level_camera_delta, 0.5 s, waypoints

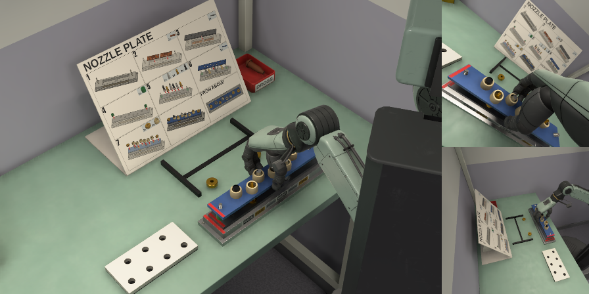R 82 1161 1089, 1 100 0, -66 1 75, 47, tips 20 22 149, 31 88 150, 8 88 150, -13 52 68. Base. Camera 1235, -1 70 71, 100 2 0

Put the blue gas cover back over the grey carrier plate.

R500508500500500502486t502521496i499489498m499489497r500500500 B500500500
